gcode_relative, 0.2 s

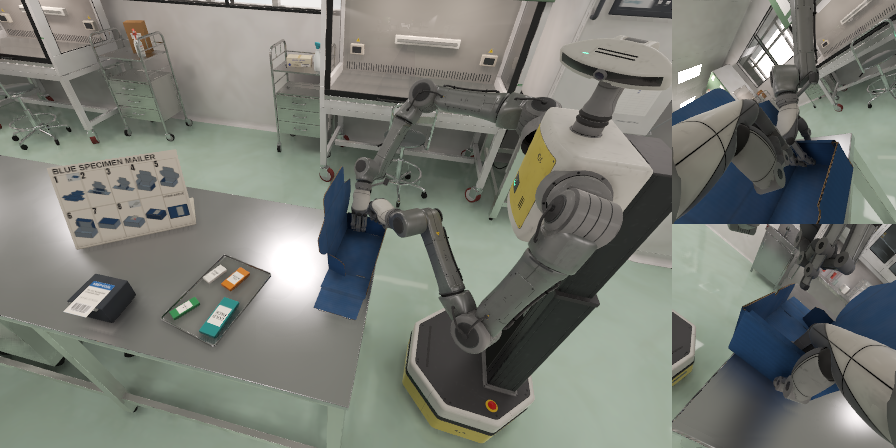R 585 -88 26, -1 8 -100, -7 99 8, 5, tips 17 42 132, 25 63 135, 7 62 133, -11 60 130. L 524 -14 140, 28 -31 -91, -60 68 -42, 0, tips 22 -48 87, 19 -50 134, 7 -47 80, -11 -43 71. Base. Camera 427 874 894, 20 -72 -66, -96 -29 3

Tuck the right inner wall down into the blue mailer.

T1 G91 G1 X0.0 Y0.0 Z0.0 A0.0 B0.0 C0.0 S0.0
T1 M100 (thumb) 1.8 -5.1 1.6
T1 M100 (index) 0.1 2.6 0.6
T1 M100 (middle) 0.3 3.2 1.8
T1 M100 (ring) 0.0 1.0 0.0
T2 G91 G1 X0.0 Y0.0 Z0.0 A0.0 B0.0 C0.0 S0.5
